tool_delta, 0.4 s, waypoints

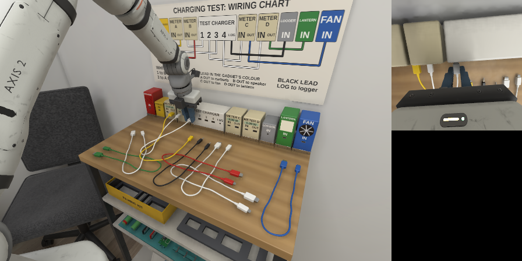R -40 347 700, 12 97 22, 87 0 -50, 16. Base. Camera 398, -2 50 87, 100 5 0

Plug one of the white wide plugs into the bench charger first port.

R511500503500501498484 B500500500
